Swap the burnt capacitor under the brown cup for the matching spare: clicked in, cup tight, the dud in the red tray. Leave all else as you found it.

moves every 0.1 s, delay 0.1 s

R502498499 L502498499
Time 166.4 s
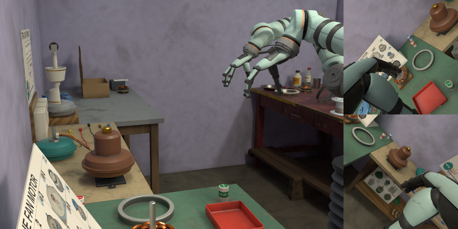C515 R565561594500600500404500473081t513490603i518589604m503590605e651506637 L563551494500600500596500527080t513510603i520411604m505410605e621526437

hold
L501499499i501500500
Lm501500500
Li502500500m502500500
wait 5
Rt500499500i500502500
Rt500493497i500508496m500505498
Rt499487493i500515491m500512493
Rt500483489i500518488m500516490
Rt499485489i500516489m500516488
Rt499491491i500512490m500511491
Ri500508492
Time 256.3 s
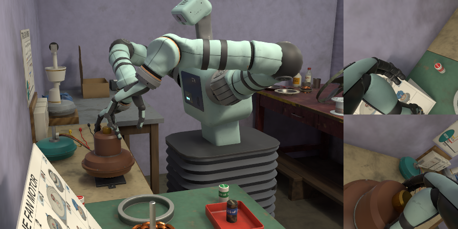C515 R447597549500600500417500556081t511489603i518590603m502589605e455531606 L473566467500600500600500508047t513491604i520431605m505431605e569528476

R500491501500498500500t501499500i500503499m500503499
R500482501500494500500t501496498i500505497m500506497
R500472502499491500500t501491495i500510494m501511494
R501465504499488500500t500490494m501509494
R498464512500487500500t502493496i500505497
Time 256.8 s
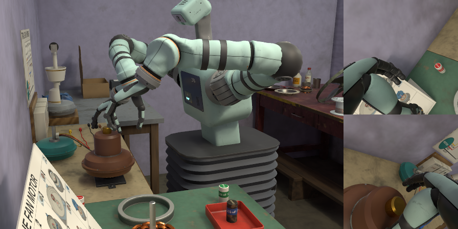C515 R447590549500600500413500549081t511485601i518596600m502595602e455525608 L473566467500600500600500508047t513491604i520431605m505431605e569528476

R493467521500488500500t501497498
R489473530500489499500t504498499m500501499e486483537
R487478537501490499500t502499499e485488540
R485481540501491500500t498500499
R485482540500492500500t499500499
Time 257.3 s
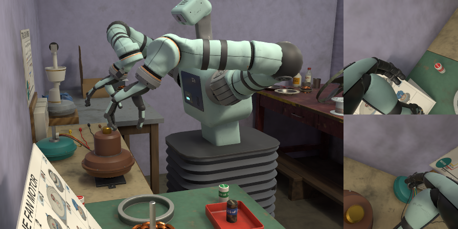C515 R442574561500600499404500528081t514477597i518601597m503601598e450514627 L473566467500600500600500508047t513491604i520431605m505431605e569528476

R488484534500493500500
R492488526501495500500
R496493515
R499497506501499500500
hold
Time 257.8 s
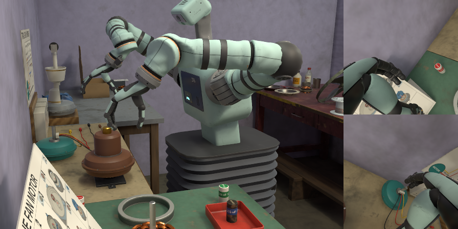C515 R437567577500600499401500517081t513478596i518601597m503601598e447509646 L473566468500600500600500508047t513491604i520431605m505431605e569528476

R500499501
hold
hold
hold
R500499503
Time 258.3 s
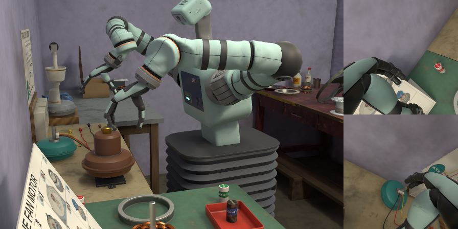C515 R437567577500600500401500516081t513478596i518601597m503601598e447509646 L473566467500600500600500508047t513491604i520431605m505431605e569528476

hold
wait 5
R500498502
hold
hold
hold
